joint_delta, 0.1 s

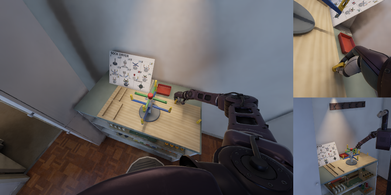R joints 57 54 -98 62 112 -15 -31, 528 -345 50, 0 0 -100, 94 34 0, 2, tips 12 28 104, 13 47 106, 6 36 59, -8 34 53, -17 33 48. Torso joints 900. Base. Camera 124 -18 713, 59 -12 -80, -20 -98 0

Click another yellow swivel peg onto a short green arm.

R500500500500500500500498t502513496i502487496m500500498r500500498l500500499 B500500500
